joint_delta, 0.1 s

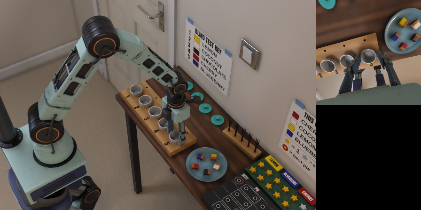R joints 18 31 4 114 -3 35 -11, 462 -111 882, 1 0 -100, -1 -100 0, 60. Torso joints 361. Base. Camera -136 -929 2164, 36 57 -74, 83 -56 -2

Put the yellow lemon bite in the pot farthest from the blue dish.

R502478502498503524498507
